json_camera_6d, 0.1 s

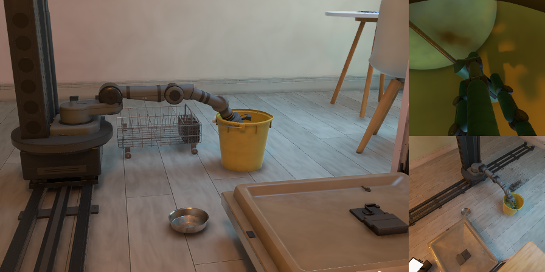R 226 55 2180, 51 72 48, -55 -16 82, 42. Base. Camera 808, 1 -95 -31
{"arm": {"position": [0.226, 0.055, 2.180], "rotation": [-0.668, 0.676, -0.311, -0.546, -0.161, 0.822], "gripper": 0.042}, "base": [0.000, 0.000, 0.000]}

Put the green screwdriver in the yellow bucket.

{"arm": {"position": [0.225, 0.060, 2.181], "rotation": [-0.668, 0.676, -0.311, -0.546, -0.161, 0.822], "gripper": 0.033}, "base": [0.000, 0.000, 0.000]}
